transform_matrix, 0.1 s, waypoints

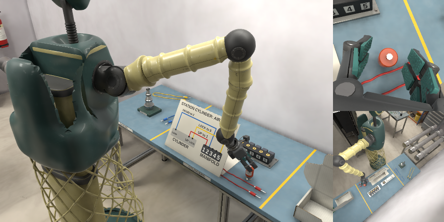R 342 -758 107, 35 -48 -80, -79 -61 1, 67. Base. Camera -861 -971 1099, 75 43 -50, 48 -88 -3
matrix: 0.494 -0.794 0.355 0.342 -0.635 -0.608 -0.477 -0.758 0.594 0.011 -0.804 0.107; gripper: 0.067
base: 0.000 0.000 0.000

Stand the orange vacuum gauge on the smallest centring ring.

matrix: 0.499 -0.787 0.364 0.344 -0.631 -0.617 -0.470 -0.767 0.595 0.005 -0.804 0.072; gripper: 0.055
base: 0.000 0.000 0.001
